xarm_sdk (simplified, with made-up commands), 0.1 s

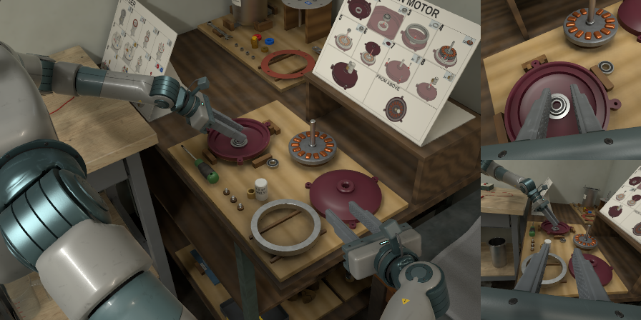R 563 -232 252, 20 95 -26, 98 -20 0, 40. L 647 303 74, 67 -26 -70, -36 -93 0, 33. Base. Camera 50 -782 1055, 36 66 -66, 84 -54 -8
right.set_servo_cartesian([563.4, -232.2, 252.3, -179.6, -74.9, 77.9])
right.set_gripper_position(266)
left.set_servo_cartesian([647.3, 303.1, 73.5, 179.7, -45.8, -21.1])
left.set_gripper_position(220)
base.move(0.0, 0.0, 0.0)

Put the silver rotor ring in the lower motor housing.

right.set_servo_cartesian([562.6, -232.5, 252.3, -179.6, -75.0, 77.9])
left.set_servo_cartesian([633.0, 243.4, 91.9, 179.7, -37.9, -20.1])
left.set_gripper_position(257)
base.move(-0.4, 0.0, 0.0)
